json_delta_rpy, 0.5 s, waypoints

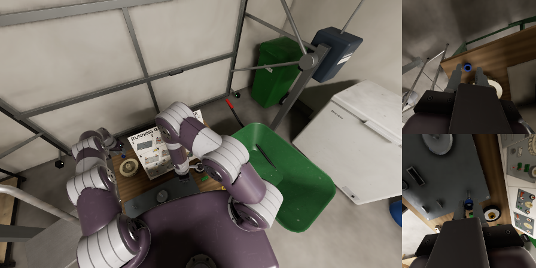R 311 -3 93, 0 0 -100, 100 2 0, 21. L 590 359 52, 10 -3 -99, -30 -96 0, 34. Base. Camera 14 -16 907, 56 -15 -82, -25 -97 0

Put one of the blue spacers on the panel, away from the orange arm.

{"right": {"position": {"x": 0.4, "y": 3.4, "z": -19.0}, "grip": 0.00}, "left": {"position": {"x": 0.2, "y": 0.2, "z": -0.2}}}
